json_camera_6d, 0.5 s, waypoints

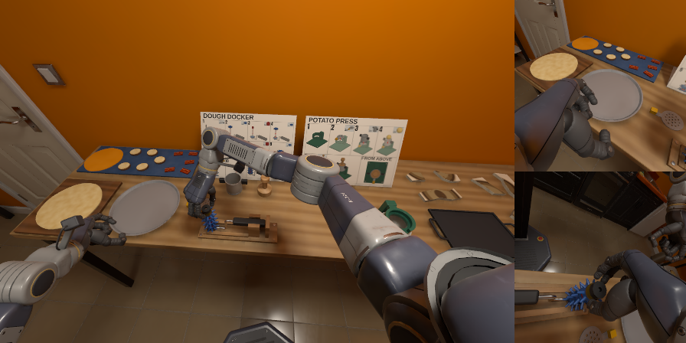R -169 124 645, -1 70 72, -54 60 -59, 35, tips 15 22 124, 24 72 125, 6 72 125, -10 40 66, -22 39 59. L -397 167 567, 40 22 89, 75 48 -46, 29, tips 16 -16 107, 16 -77 107, 6 -44 74, -10 -40 66, -22 -39 60. Base. Head -12 46. Camera 694, 0 -70 -72
{"right": {"position": [-0.169, 0.124, 0.645], "rotation": [0.843, 0.391, -0.369, -0.537, 0.602, -0.591], "gripper": 0.035, "thumb": [0.015, 0.022, 0.124], "index": [0.024, 0.072, 0.125], "middle": [0.006, 0.072, 0.125], "ring": [-0.010, 0.040, 0.066], "little": [-0.022, 0.039, 0.059]}, "left": {"position": [-0.397, 0.167, 0.567], "rotation": [0.532, -0.846, -0.031, 0.745, 0.485, -0.458], "gripper": 0.029, "thumb": [0.016, -0.016, 0.107], "index": [0.016, -0.077, 0.107], "middle": [0.006, -0.044, 0.074], "ring": [-0.010, -0.040, 0.066], "little": [-0.022, -0.039, 0.060]}, "base": [0.000, 0.000, 0.000], "head": [-0.213, 0.798]}

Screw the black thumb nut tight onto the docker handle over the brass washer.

{"right": {"position": [-0.169, 0.124, 0.646], "rotation": [0.829, 0.404, -0.386, -0.559, 0.592, -0.581], "gripper": 0.016, "thumb": [0.016, 0.037, 0.122], "index": [0.023, 0.062, 0.124], "middle": [0.006, 0.062, 0.123], "ring": [-0.010, 0.040, 0.065], "little": [-0.021, 0.040, 0.058]}, "left": {"position": [-0.397, 0.167, 0.567], "rotation": [0.532, -0.846, -0.031, 0.745, 0.485, -0.458], "gripper": 0.029, "thumb": [0.016, -0.016, 0.107], "index": [0.016, -0.077, 0.107], "middle": [0.006, -0.044, 0.073], "ring": [-0.010, -0.040, 0.066], "little": [-0.021, -0.039, 0.059]}, "base": [0.000, 0.000, 0.000], "head": [-0.212, 0.798]}
